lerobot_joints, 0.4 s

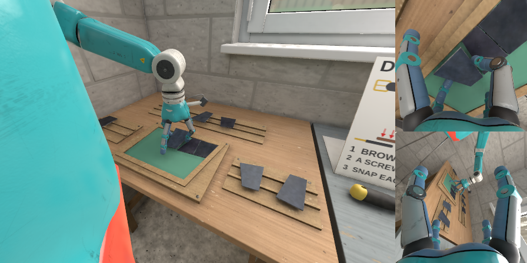R joints 19 27 -18 100 117 -85 2, 335 -90 206, -35 93 -7, 89 36 27, 126, tips 0 -73 123, 72 0 123, 0 72 123, -72 0 123. L joints 13 79 -41 119 -117 70 -20, 308 423 27, 4 1 -100, 45 -89 1, 48, tips 0 30 123, 82 0 119, 0 -31 123, -81 0 119. Torso joints 468. Base. Head 54 34. Camera 128 71 313, 49 67 -57, 81 -59 0
{"right_j1.pos": 19.0, "right_j2.pos": 26.7, "right_j3.pos": -18.2, "right_j4.pos": 100.5, "right_j5.pos": 116.5, "right_j6.pos": -84.6, "right_j7.pos": 1.7, "right_grip.pos": 100, "right_thumb_x.pos": 0.0, "right_thumb_y.pos": -72.6, "right_thumb_z.pos": 123.2, "right_index_x.pos": 72.4, "right_index_y.pos": 0.0, "right_index_z.pos": 123.3, "right_middle_x.pos": 0.0, "right_middle_y.pos": 72.4, "right_middle_z.pos": 123.3, "right_ring_x.pos": -72.4, "right_ring_y.pos": 0.0, "right_ring_z.pos": 123.3, "left_j1.pos": 12.6, "left_j2.pos": 78.7, "left_j3.pos": -40.8, "left_j4.pos": 119.5, "left_j5.pos": -117.2, "left_j6.pos": 69.6, "left_j7.pos": -20.0, "left_grip.pos": 38, "left_thumb_x.pos": 0.0, "left_thumb_y.pos": 30.3, "left_thumb_z.pos": 122.9, "left_index_x.pos": 81.8, "left_index_y.pos": 0.0, "left_index_z.pos": 118.5, "left_middle_x.pos": 0.0, "left_middle_y.pos": -30.8, "left_middle_z.pos": 122.9, "left_ring_x.pos": -81.3, "left_ring_y.pos": 0.0, "left_ring_z.pos": 119.1, "t1.pos": 467.6, "forward.pos": 0.0, "left.pos": 0.0, "turn_left.pos": 0.0, "pan.pos": 53.9, "tilt.pos": 34.4}

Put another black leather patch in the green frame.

{"right_j1.pos": 19.0, "right_j2.pos": 26.7, "right_j3.pos": -18.2, "right_j4.pos": 100.5, "right_j5.pos": 116.5, "right_j6.pos": -84.6, "right_j7.pos": 1.7, "right_grip.pos": 100, "right_thumb_x.pos": 0.0, "right_thumb_y.pos": -72.5, "right_thumb_z.pos": 123.2, "right_index_x.pos": 72.3, "right_index_y.pos": 0.0, "right_index_z.pos": 123.3, "right_middle_x.pos": 0.0, "right_middle_y.pos": 72.3, "right_middle_z.pos": 123.3, "right_ring_x.pos": -72.3, "right_ring_y.pos": 0.0, "right_ring_z.pos": 123.3, "left_j1.pos": 12.6, "left_j2.pos": 78.2, "left_j3.pos": -41.1, "left_j4.pos": 119.3, "left_j5.pos": -117.8, "left_j6.pos": 69.6, "left_j7.pos": -19.7, "left_grip.pos": 26, "left_thumb_x.pos": 0.0, "left_thumb_y.pos": 24.8, "left_thumb_z.pos": 121.3, "left_index_x.pos": 81.4, "left_index_y.pos": 0.0, "left_index_z.pos": 118.7, "left_middle_x.pos": 0.0, "left_middle_y.pos": -23.0, "left_middle_z.pos": 120.7, "left_ring_x.pos": -80.9, "left_ring_y.pos": 0.0, "left_ring_z.pos": 119.3, "t1.pos": 467.6, "forward.pos": -0.1, "left.pos": 0.0, "turn_left.pos": 0.0, "pan.pos": 53.9, "tilt.pos": 34.4}
